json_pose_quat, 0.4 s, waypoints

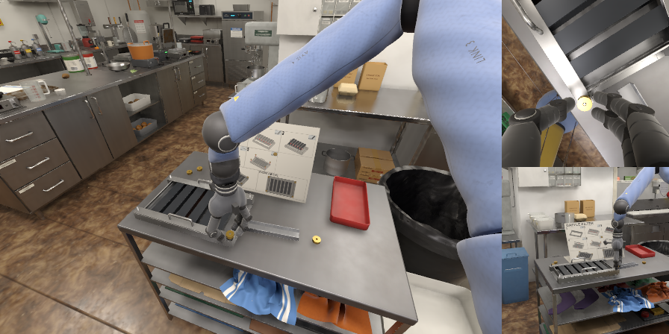R 592 -20 63, -1 0 -100, 47 -88 -1, 29, tips 0 -29 176, 15 23 178, -15 22 177. Head -9 35. Camera 143 -17 634, 80 -12 -58, -15 -99 0
{"arm": {"position": [0.592, -0.020, 0.063], "rotation": [0.002, -0.971, -0.241, 0.007], "gripper": 0.029, "thumb": [0.000, -0.029, 0.176], "index": [0.015, 0.023, 0.178], "middle": [-0.015, 0.022, 0.177]}, "head": [-0.154, 0.617]}

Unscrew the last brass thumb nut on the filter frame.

{"arm": {"rotation": [-0.002, -0.986, 0.166, 0.006], "gripper": 0.030, "thumb": [0.000, -0.027, 0.176], "index": [0.015, 0.025, 0.178], "middle": [-0.015, 0.026, 0.178]}}
